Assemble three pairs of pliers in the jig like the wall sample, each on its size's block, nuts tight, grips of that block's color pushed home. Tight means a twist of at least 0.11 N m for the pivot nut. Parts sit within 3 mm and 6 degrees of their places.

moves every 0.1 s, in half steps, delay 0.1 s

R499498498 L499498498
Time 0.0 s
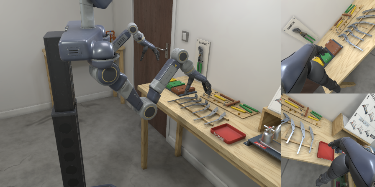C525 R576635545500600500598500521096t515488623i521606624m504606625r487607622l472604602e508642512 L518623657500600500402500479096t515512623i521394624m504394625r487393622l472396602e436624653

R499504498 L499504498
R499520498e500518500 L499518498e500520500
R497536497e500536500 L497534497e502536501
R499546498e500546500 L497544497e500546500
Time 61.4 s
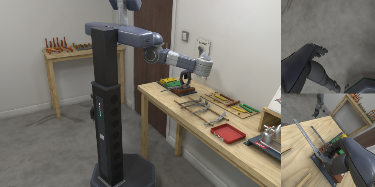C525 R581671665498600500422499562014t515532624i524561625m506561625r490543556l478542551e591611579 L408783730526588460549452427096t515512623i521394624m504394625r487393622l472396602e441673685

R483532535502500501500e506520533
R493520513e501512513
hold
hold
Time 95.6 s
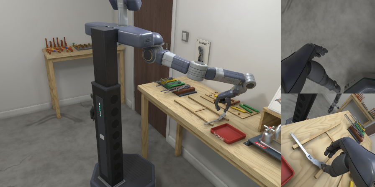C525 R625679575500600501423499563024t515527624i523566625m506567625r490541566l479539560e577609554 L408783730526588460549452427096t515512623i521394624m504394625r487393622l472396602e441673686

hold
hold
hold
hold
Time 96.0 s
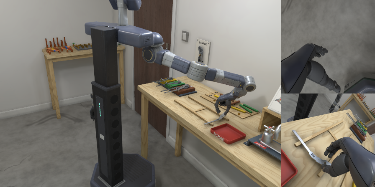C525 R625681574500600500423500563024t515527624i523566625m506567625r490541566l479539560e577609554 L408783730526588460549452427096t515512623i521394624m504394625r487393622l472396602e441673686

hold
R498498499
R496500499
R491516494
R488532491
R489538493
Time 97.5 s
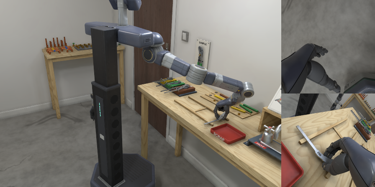C525 R624689573500600500423500563015t515532625i524562625m506562626r490541566l479539560e577614555 L408783730526588460549452427096t515512623i521394624m504394625r487393622l472396602e441673686

Rt500503499i500499499m500499499
Rt501510497i499497499m500496498r500500499l500500498
Rt502517495i499495498m499493497r500500497l501500497
Rt502518494i499493498m500492497
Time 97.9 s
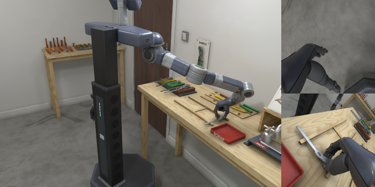C525 R624689573500600500423500563013t515533624i523561625m506561625r490541565l479539558e577614555 L408783730526588460549452427096t515512623i521394624m504394625r487393622l472396602e441673686

Ri499492497r500500497l501501497
Ri499491497m500491497r500500497
Rl500500498
Rr500500497l500500498
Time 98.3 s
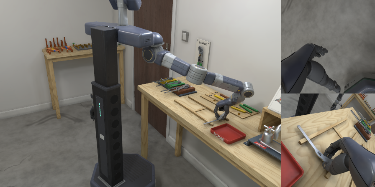C525 R624689573500600500423500563012t515534624i524561625m507561625r490540561l479540555e577614555 L408783730526588460549452427096t515512623i521394624m504394625r487393622l472396602e441673686

hold
Rr500501497l500501498
R498484501
R498456501
R490432514m499491496r499501498l500501498e488460476
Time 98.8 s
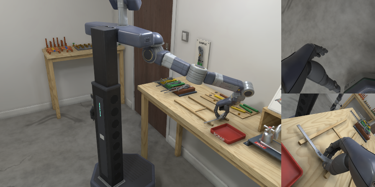C525 R624685573500600500423500563012t515534624i524560625m507561626r491541558l479541553e576612554 L408783730526588460549452427096t515512623i521394624m504394625r487393622l472396602e441673686

R478422536e483454471
R466432559e477464471
R458452580e481478478
R455472592e490488489
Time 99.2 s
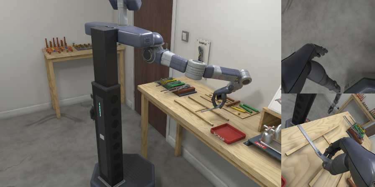C525 R618672585500600499423501563012t515534624i524560625m506561626r490542556l478541551e572604548 L408783730526588460549452427096t515512623i521394624m504394625r487393622l472396602e441673686

R455484594e497500497
R453492593e498504499
R450498594e505506505
R450498594e515504514
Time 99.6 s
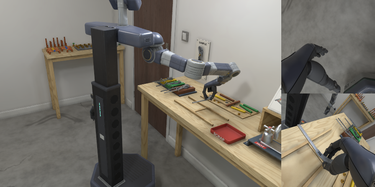C525 R608670606500600499423501563012t515534624i524560625m506561626r490542556l478541551e572605548 L408783730526588460549452427096t515512623i521394624m504394625r487393622l472396602e441673686

R452498595e518510519
R452498595502500501500e522508525
R452498595e525508529
R453498593502500501500e528506534
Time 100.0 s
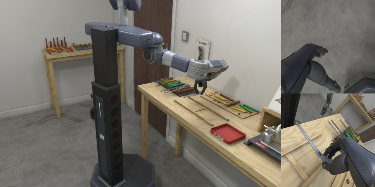C525 R599670627500600500423500563012t515534624i524560625m506561626r490542556l478541551e577606554 L408783730526588460549452427096t515512623i521394624m504394625r487393622l472396602e441673686

R453498593e532504542
R451498592502498501500e533504546
R453496593e534506552
R453496593502500501500e534508561
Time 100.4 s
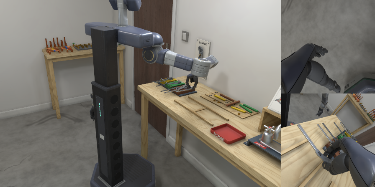C525 R589670648500600500422500563012t515534624i524560625m506561626r490542556l478541551e585607564 L408783730526588460549452427096t515512623i521394624m504394625r487393622l472396602e441673685

R452498595e534508569
R452498595502500501500e531504570
R453498593e529504580
R453498593e524502581
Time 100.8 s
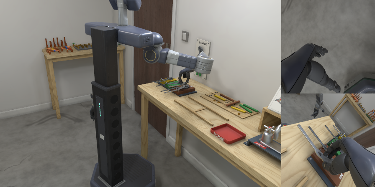C525 R578670671499600500422499562012t515534624i524560625m506561626r490542556l478541551e592608580 L408783730526588460549452427096t515512623i521394624m504394625r487393622l472396602e441673686

R453498593502500501500e519502584
R453502591e514504588
R454508587e508506589
R465518571e501512575
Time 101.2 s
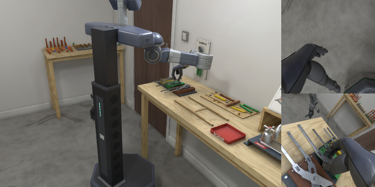C525 R569671689499600500422499562012t515534624i524560625m506561626r490542556l478541551e595608600 L408783730526588460549452427096t515512623i521394624m504394625r487393622l472396602e441673686

R478528544e497520545
R489528520e496520524
Re498510508
hold
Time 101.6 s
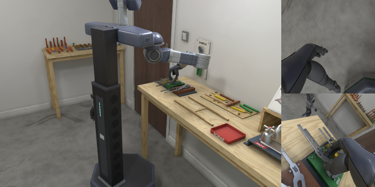C525 R566676696499600501422499562012t515534624i524560625m506561626r490542556l478541551e595612606 L408783730526588460549452427096t515512623i521394624m504394625r487393622l472396602e441673686

R499498496
hold
R499502498504498499500
R499508496509498498500
